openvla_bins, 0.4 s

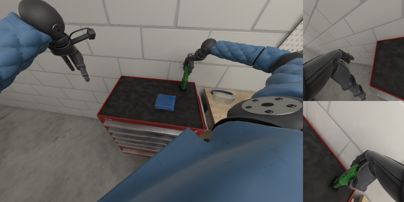R 254 -215 716, 0 67 74, -15 -73 67, 38, tips 16 17 124, 26 73 125, 6 72 125, -14 66 121. L -295 -126 439, 0 67 74, 59 60 -54, 96, tips 17 13 122, 29 -106 123, 6 -107 125, -18 -107 121. Camera 558, 0 -67 -74

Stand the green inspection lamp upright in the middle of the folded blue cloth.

117 112 92 128 128 128 63 128 128 128 128 128 128 128 128 128 128 128 128 128 128 128 128 128 128 255 128 128 128 128 128 128 128 128 128 128 128 128
